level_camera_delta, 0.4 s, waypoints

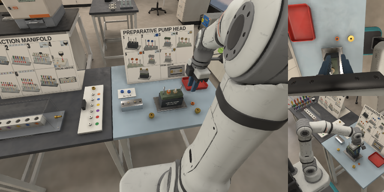R 223 445 464, 1 100 1, 17 0 -98, 27. Camera 1423, 0 74 67, 100 0 0

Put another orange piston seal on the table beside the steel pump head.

R418464503500500500500
